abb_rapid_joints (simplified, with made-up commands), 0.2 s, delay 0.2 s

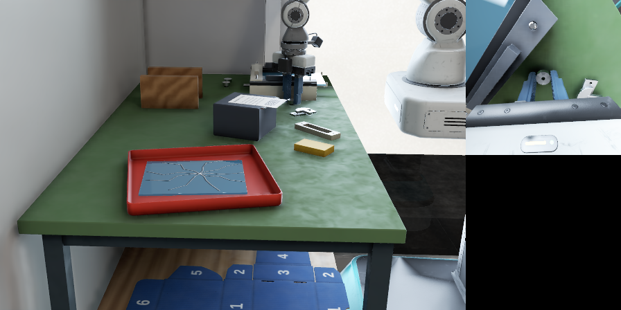R joints -1 26 135 0 19 -49, 427 3 17, 0 0 -100, -77 64 0, 24. Torso joints 484. Base. Camera 435 1506 402, 9 -93 -34, -99 -10 0
MoveAbsJ [-0.6,26.1,134.7,-0.5,19.5,-49.3], v10, fine, tool0;
g_MoveTo 24.0;
Set_torso [484.4];
Set_base [0.0,0.0,0.0];

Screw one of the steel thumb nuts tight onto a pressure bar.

MoveAbsJ [-0.6,25.3,134.7,-0.5,20.2,-53.3], v20, fine, tool0;
g_MoveTo 17.3;
Set_base [0.1,0.0,0.0];
